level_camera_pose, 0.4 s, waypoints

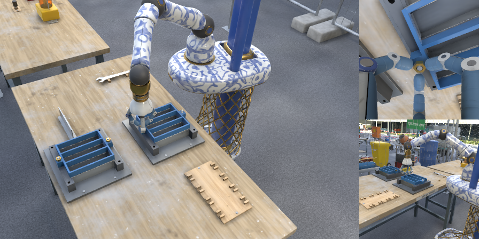R -99 947 975, 1 100 0, 94 -1 -35, 22, tips 0 -19 133, 16 10 133, -16 10 132. Base. Camera 1031, 4 68 73, 100 -5 0
R475737494501600500594499465022t500500500i500500500m500500500 B500500500

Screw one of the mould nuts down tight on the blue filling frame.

R475737494501600500587499549022i500499500
